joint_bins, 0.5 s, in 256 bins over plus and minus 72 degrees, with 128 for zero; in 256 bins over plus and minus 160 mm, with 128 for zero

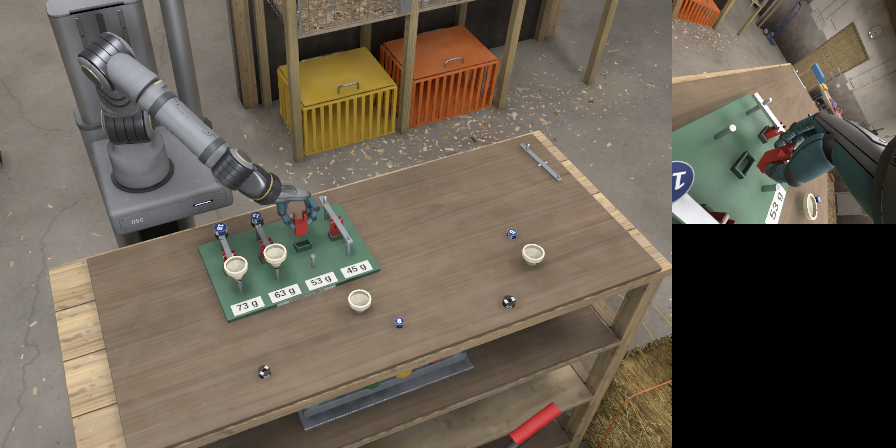R joints 17 24 46 107 33 37 -96, 429 272 107, 16 9 -98, -5 100 8, 21, tips 13 22 104, 20 56 105, 5 56 105. Torso joints 532. Base. Camera 1419 -42 1160, -65 26 -72, 38 93 -1

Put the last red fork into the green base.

128 132 128 130 128 124 125 20 128 128 128 128 128 128 128 128 128 128 128 128 128
